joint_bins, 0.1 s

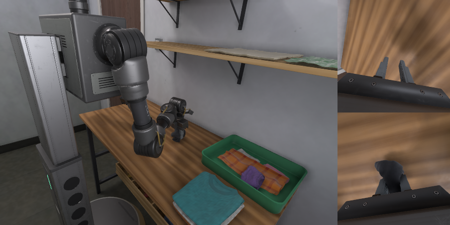R joints 7 5 -23 104 18 -101 10, 461 -182 28, 17 -1 -99, -7 -100 0, 26. L joints 20 32 -68 129 49 -103 -57, 398 183 100, 37 0 -93, -92 -18 -36, 30. Torso joints 849. Base. Camera -249 -751 585, 66 62 -41, 70 -71 5

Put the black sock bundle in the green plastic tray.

129 133 123 135 128 129 134 59 128 128 128 128 128 128 128 70 128 128 128 128
